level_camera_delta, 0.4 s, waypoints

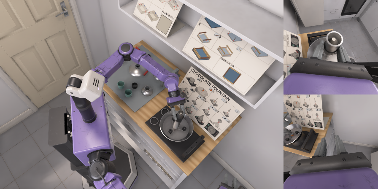R 430 1070 185, 40 53 75, 89 0 -46, 31. L 219 1083 530, 23 62 -75, -95 -1 -30, 43. Base. Camera 1325, 0 85 53, 100 0 0

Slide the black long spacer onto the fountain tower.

R500500500499500501500 L500575500500500499490 B500500500
